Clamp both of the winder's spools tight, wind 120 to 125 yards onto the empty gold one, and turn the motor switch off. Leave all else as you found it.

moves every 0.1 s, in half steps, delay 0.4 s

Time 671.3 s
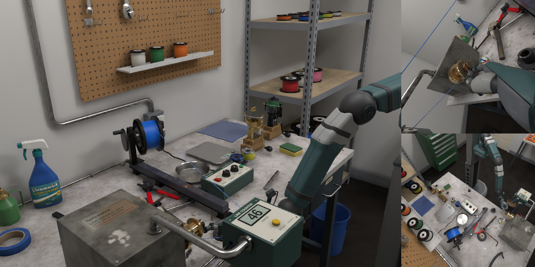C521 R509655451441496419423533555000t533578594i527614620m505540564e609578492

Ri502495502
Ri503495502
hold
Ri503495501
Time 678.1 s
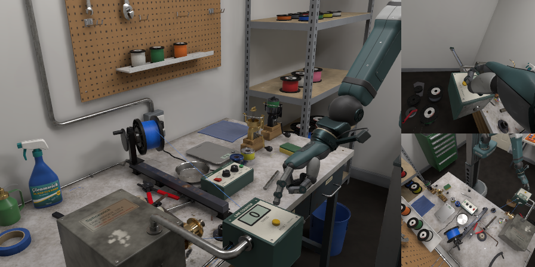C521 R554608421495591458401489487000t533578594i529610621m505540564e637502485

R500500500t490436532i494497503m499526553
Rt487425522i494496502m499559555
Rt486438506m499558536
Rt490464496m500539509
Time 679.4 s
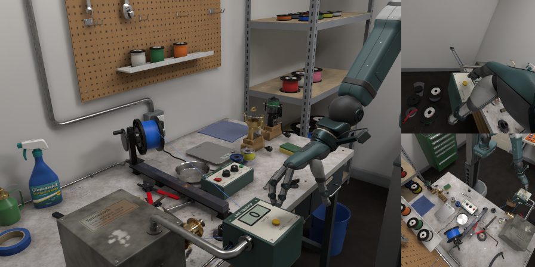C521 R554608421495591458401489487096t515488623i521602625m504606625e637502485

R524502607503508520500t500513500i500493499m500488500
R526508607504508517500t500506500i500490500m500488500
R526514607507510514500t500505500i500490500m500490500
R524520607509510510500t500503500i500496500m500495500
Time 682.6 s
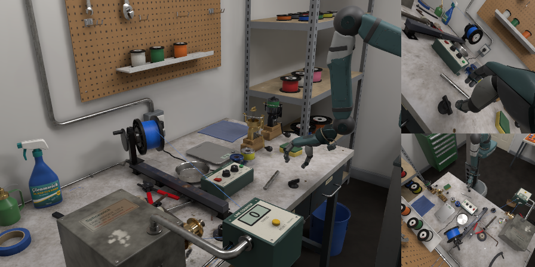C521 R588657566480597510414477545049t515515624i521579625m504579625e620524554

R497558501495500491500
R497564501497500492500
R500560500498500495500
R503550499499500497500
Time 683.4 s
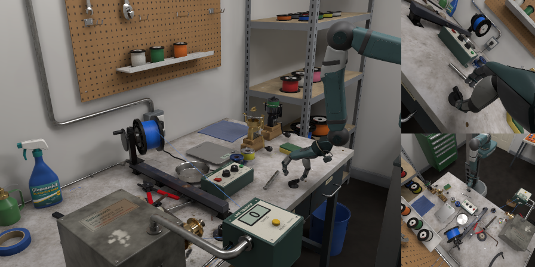C521 R588672566486599507412484546049t515515624i521579625m504579625e616536556

hold
hold
Rt500505500i500495500m500495500
hold
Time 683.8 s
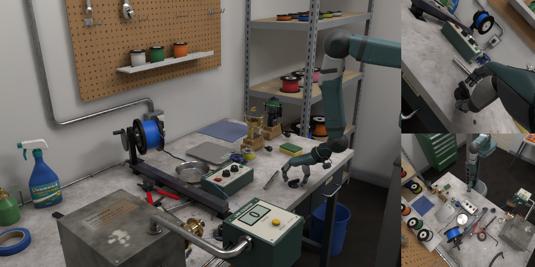C521 R588678566486599507412484545049t515515624i521579625m504579625e615542557

Rt500505500i500495500m500495500
Rt500504500i500495500m500495500
Rt500503500i500495500m500495500
Rt500503500i500495500m500495500
Rt500503500i500495500m500495500
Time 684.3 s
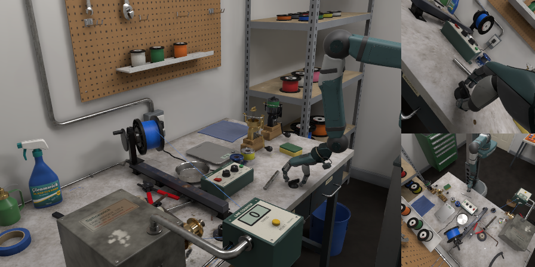C521 R588678566486599507412484545040t515519624i521574625m504574625e615542557

Rt500504500i500495500m500495500
Ri500495500m500495500
Rt500504500i500495500m500495500
Rt500504500i500499500m500495500
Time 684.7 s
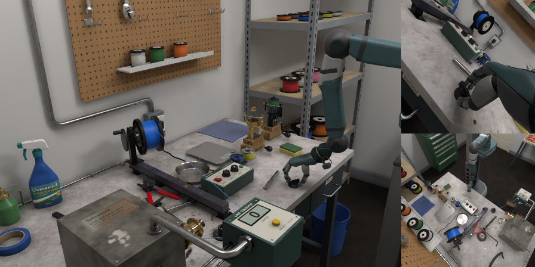C521 R588678566486599507412484545032t515522624i521569625m504569625e615542557

Rt500501500i500499500m500499500
Rt500508498i500494498m500498498
Rt501516496i499489497m500495498
Rt502521494i499486495m500493497
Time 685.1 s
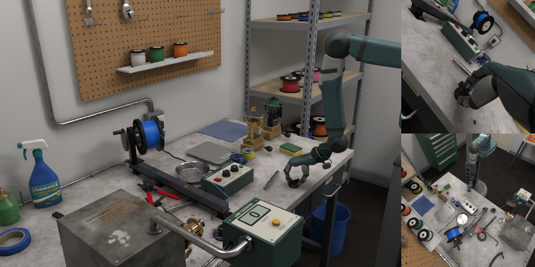C521 R588678566486599507412484545024t515525624i521564626m504563626e615542557

hold
Rt502520494i500486495m501492497
hold
hold
R500478500501500503500
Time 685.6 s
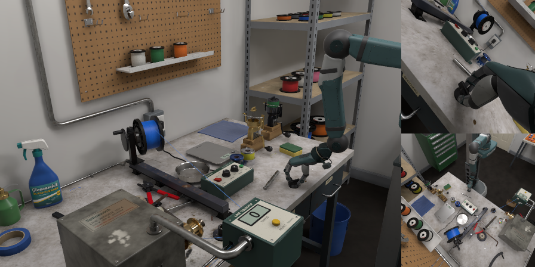C521 R588678566486599507412484545021t515527624i521563625m504563625e615542557

R501452498
R500430489501500507500
R498422478501498509500
R489432452497496514500
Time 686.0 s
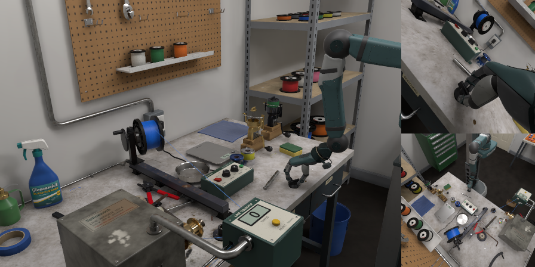C521 R588678566486599507412484545020t515527624i522562625m504563625e615542557

R481452428491494516500
R476470409486494518500
R473478401482492519500
R474482399480490518500
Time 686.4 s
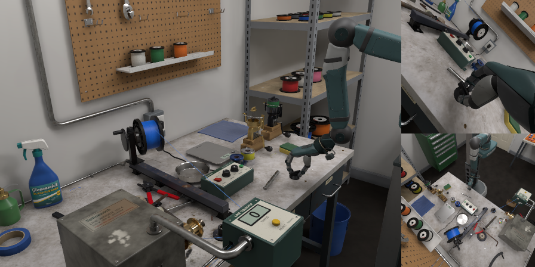C521 R588665564482598508413480545020t515527624i522562625m505562625e617531554

R474484399481490516500
R472484398479490515500
R470484397478490517500
R470484397477490514500
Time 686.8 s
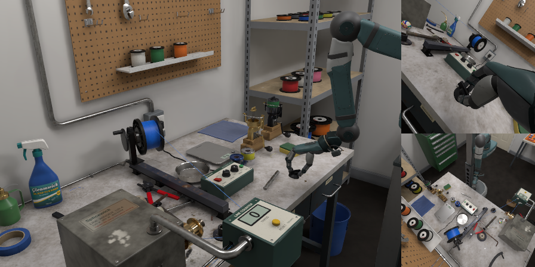C521 R583656546469595498414473543020t515527624i522562625m505562625e614527542

R472484403478490513500
R477486422481492510500
R484492444486494507500
R493496469492496503500
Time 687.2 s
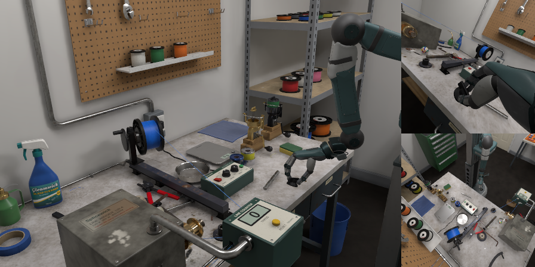C521 R577653525459589481414469541020t515527624i522562625m505562625e610528528

R498498488
hold
hold
B500500498
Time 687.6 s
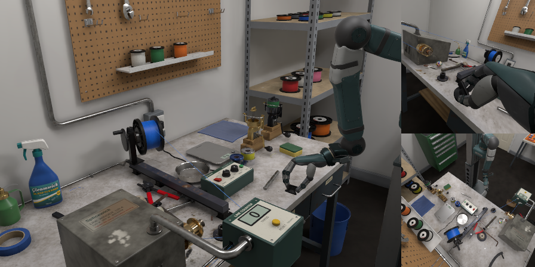C521 R572650508455583467414469540020t515527624i522562625m505562625e609529517

Rt503521494i499487496 B500500493
B500500485
R500500500 B500500477
B500500469
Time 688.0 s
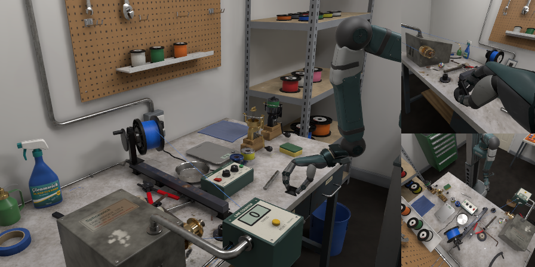C521 R572650507455582466414469540020t515527624i522562625m505562625e609529516

R499500502 B500500462
B500500455
B500500449
B500500442
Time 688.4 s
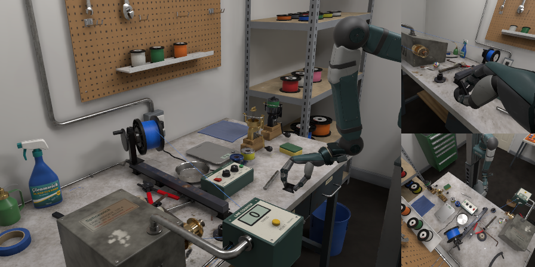C521 R571650513453582468416469544020t516527624i522562625m505562625e609529519

B500500437
B500500431
R502500502 B500500427
B500500423
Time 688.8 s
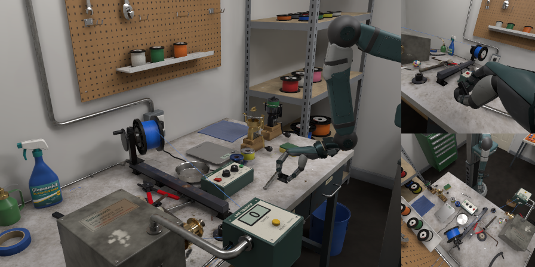C521 R570650531449582475423469555020t516527624i522562625m505562625e608529531

B500500420
B500500417
R500500500500500500500 B500500416
B500500414
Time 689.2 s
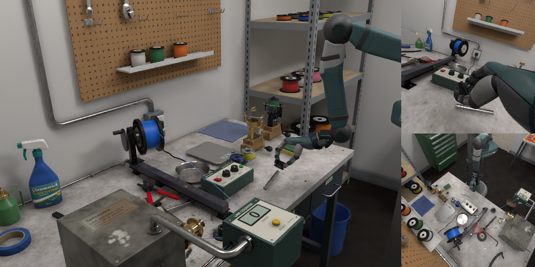C521 R573650558445582486436469570020t516527624i522562625m505562625e610529549

B500500414
B500500414
B500500415
B500500418
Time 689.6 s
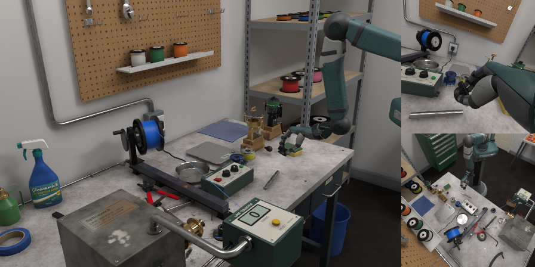C521 R583650587443582500455469583020t516527624i522562625m505562625e617529570

B500500420
B500500424
B500500427
B500500432
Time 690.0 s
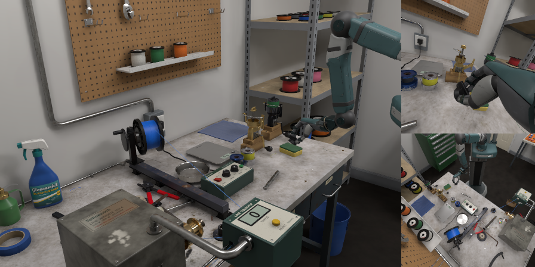C521 R601650614445582514477469592020t516527624i522562625m505562625e630529589

B500500438
B500500443
B500500449
B500500456
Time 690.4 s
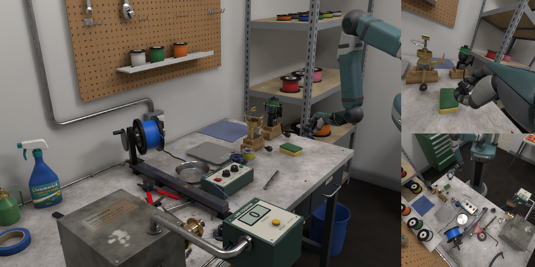C521 R622650634450582526498469595020t516527624i522562625m505562625e645529603

B500500463
R498498499 B500500471
B500500479
Rt504521493 B500500486
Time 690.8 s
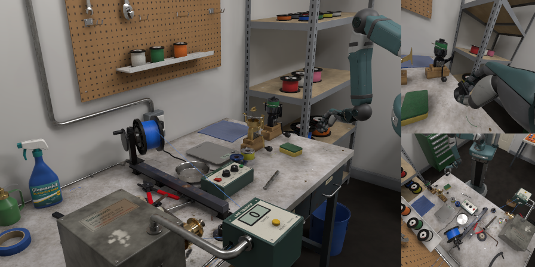C521 R640650645454582534513469594020t516527624i522562625m505562625e658529611

R498500499
B506500499
R500500500 B519500501
B534500500
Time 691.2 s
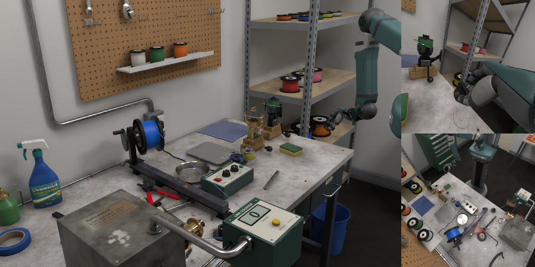C521 R649650649457582537521469593020t516527624i522562625m505562625e666529614

B546500500
R496502502500500500500 B554500500
B560500500
B562500500
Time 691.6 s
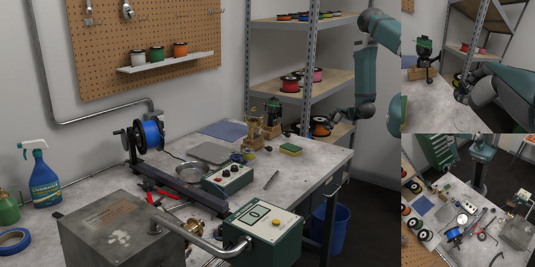C521 R646649651457582538521469593020t517527624i522562625m505562625e664529616

B560500500
B554500500
Rt501521493i498486495 B545500500
B533500500
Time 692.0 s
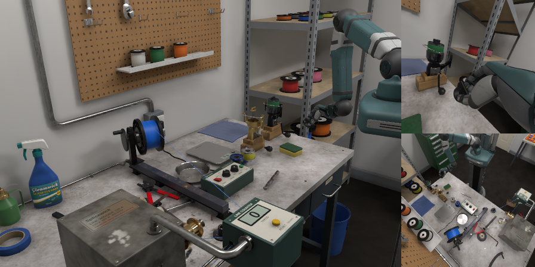C521 R625650663457582538521469593020t517528624i522562625m505562625e645530627

B518500499
hold
hold
hold
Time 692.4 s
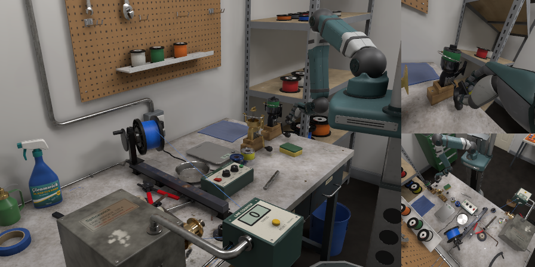C521 R606650674457582538521469593020t517528624i521562625m504562625e625529638

hold
hold
hold
hold
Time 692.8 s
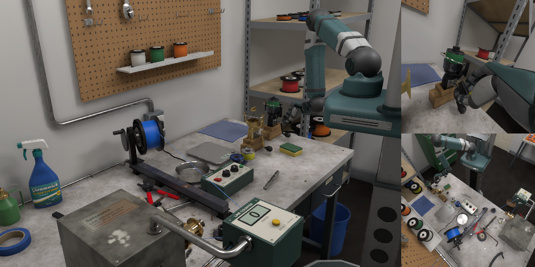C521 R605650676457582538522469593020t517528624i521563625m504562625e621529641

hold
hold
R482484491501498506500
R464466481501496513500
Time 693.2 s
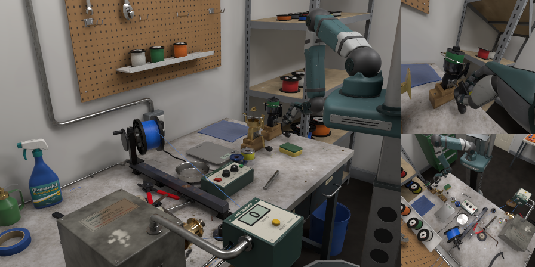C521 R604650676457582538521469593020t517528624i521563625m504562625e621529641

R445450471502494518500t501520493
R432438465502492523500
R426434460499490526500
R424432459499490526500
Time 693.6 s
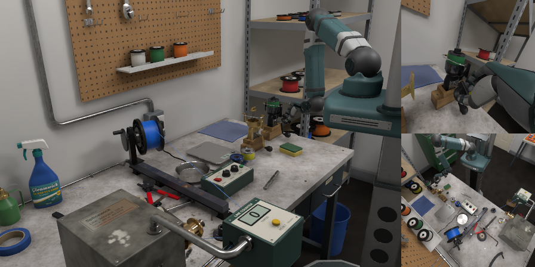C521 R602647674455581538521469593020t517528624i521563625m504562625e620529640

R423434461499490526500
R420434461498488528500
R418436460497488527500
R417440462495486526500
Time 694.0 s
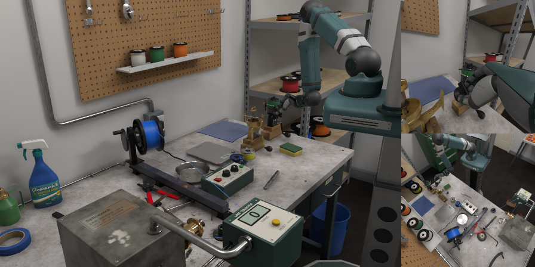C521 R588634667440572535521472594020t516527624i521562625m504562625e613520634

R413448461494486527500
R407458460494484527500
R403470462493482524500
R398480461493482522500
